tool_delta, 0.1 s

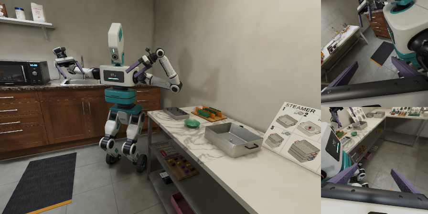R -688 147 1182, 64 66 -38, -65 20 -74, 128. L -212 107 1110, -79 61 2, 26 31 91, 128. Base. Camera 466, 2 31 95, 100 -5 0

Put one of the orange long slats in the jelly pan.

R500500500500500500500 L500500500 B455501477
